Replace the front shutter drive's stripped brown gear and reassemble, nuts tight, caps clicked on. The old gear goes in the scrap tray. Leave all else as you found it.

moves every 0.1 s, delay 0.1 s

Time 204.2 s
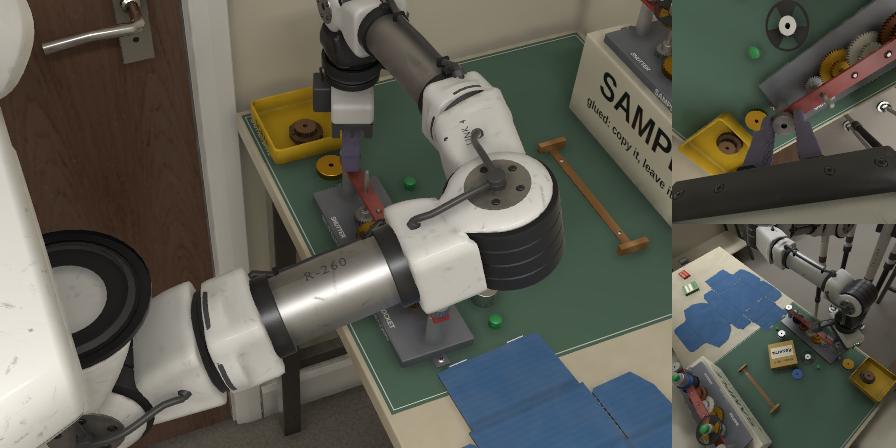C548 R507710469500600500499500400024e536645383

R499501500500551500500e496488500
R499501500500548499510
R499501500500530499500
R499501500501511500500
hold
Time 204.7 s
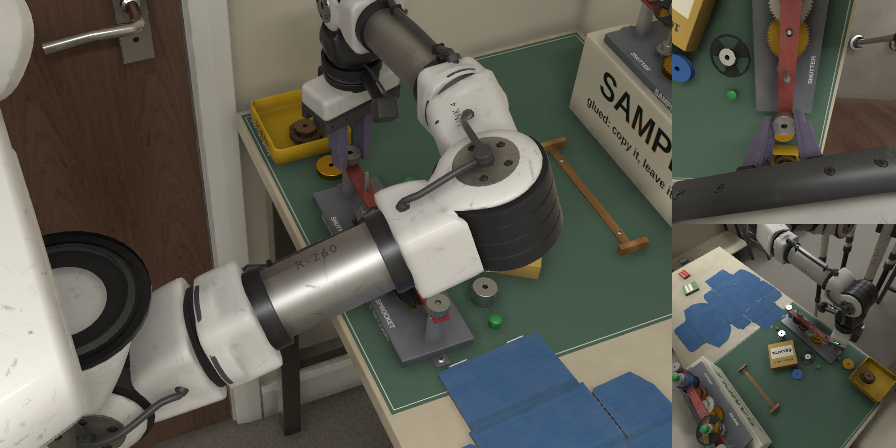C548 R507710469500600499419500441026e534640383

R501499500500496500500
R501499500499476500500e501503501
R500500500500456500500
R500500500500446500500e504512500
R500500500499444500500
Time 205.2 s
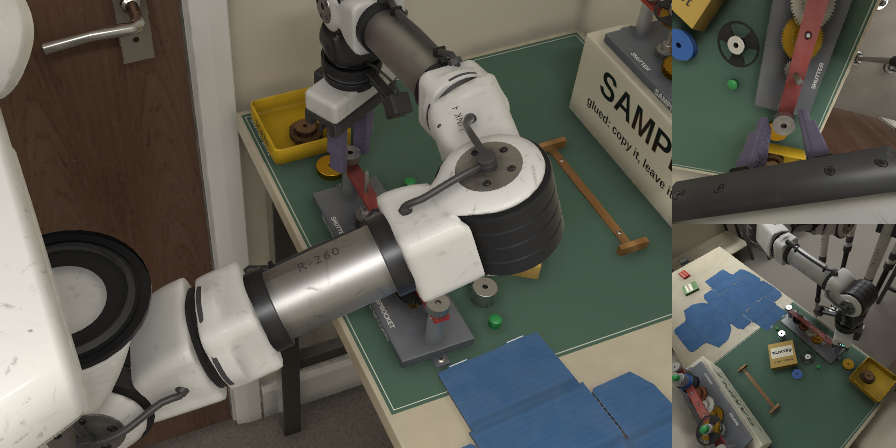C548 R507710469500600500434500425034e535642383

R500500500499445500500e503511500
R500501500499445500500
R500500500499444500500e503511499
R500500500500444501500
R500500500500445500500e502509500
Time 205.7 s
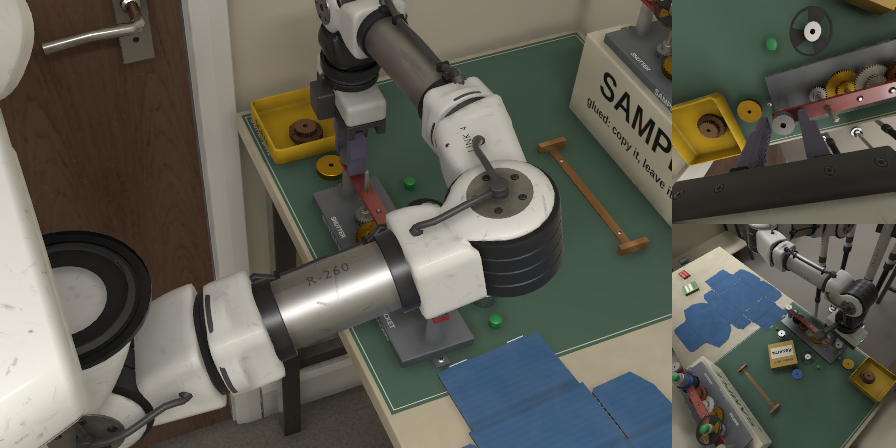C548 R507710468500600500542500409034e537649383

R500500500499445500500
R500500500499444500500e501507501
R500501500499444500500
R500500500499444500500e501507501
R500500500499445500500
